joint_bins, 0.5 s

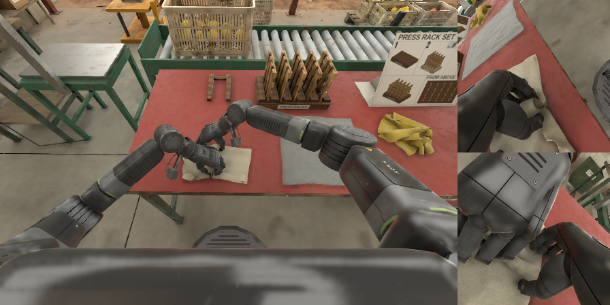R joints 61 13 -82 71 87 -52 -44, 456 67 815, 1 0 -100, -2 100 0, 52, tips 15 13 125, 21 80 125, 4 80 125, -12 77 122, -28 79 109. L joints 26 31 -44 106 66 -74 -44, 352 67 815, 0 -1 -100, -1 100 -1, 17, tips 16 -35 123, 20 -66 124, 4 -68 124, -13 -65 122, -27 -66 109. Torso joints 338. Base. Head 0 57. Camera 66 0 1416, 53 0 -85, 0 -100 0

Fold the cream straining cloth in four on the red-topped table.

128 128 128 128 128 128 128 61 128 134 128 128 122 127 128 123 128 128 122 128 128 122 128 128 128 128 128 128 128 128 89 128 136 129 128 123 128 128 124 129 128 122 128 128 121 128 128 128 128 128 128 128
